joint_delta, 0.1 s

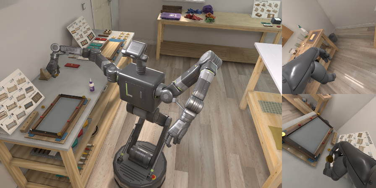R joints 90 118 -72 73 120 -89 -64, 164 -693 189, 1 0 -100, 93 38 1, 10, tips 18 29 106, 18 65 108, 6 45 64, -10 38 58, -22 41 51. L joints 21 147 -27 119 -19 37 146, 331 393 272, 0 0 -100, -95 30 0, 46, tips 15 -16 124, 24 -77 125, 6 -77 125, -10 -40 66, -22 -39 60. Torso joints 294. Base. Camera 1015 607 1119, -68 -40 -62, -52 85 1

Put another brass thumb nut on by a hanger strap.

R500496500497502494492490t500503499i501496499m500500500r500500500l501500500 L501500499500500500500501t500500500i500501500m500500500r500500500l500500499 B500500500
